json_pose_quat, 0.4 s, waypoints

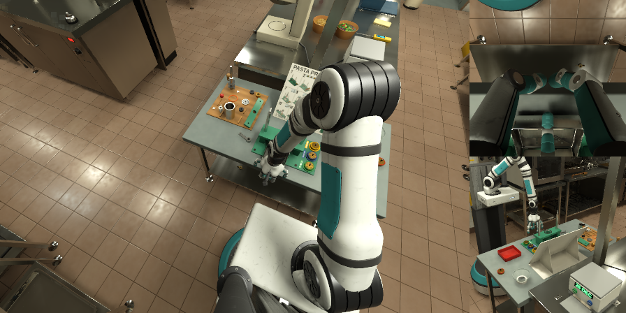R 396 210 36, 0 0 -100, 81 59 0, 85, tips 0 -16 147, 15 -5 147, 47 64 147, -33 45 150, -76 -25 147. Base. Camera 1 215 889, 43 19 -88, 41 -91 0
{"arm": {"position": [0.396, 0.210, 0.036], "rotation": [0.002, -0.452, -0.892, -0.001], "gripper": 0.085, "thumb": [0.000, -0.016, 0.147], "index": [0.015, -0.005, 0.147], "middle": [0.047, 0.064, 0.147], "ring": [-0.033, 0.045, 0.150], "little": [-0.076, -0.025, 0.147]}, "base": [0.000, 0.000, 0.000]}

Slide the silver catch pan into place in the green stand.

{"arm": {"position": [0.435, 0.210, 0.036], "gripper": 0.094, "thumb": [0.000, -0.017, 0.147], "index": [0.015, -0.005, 0.146], "ring": [-0.041, 0.056, 0.147]}}
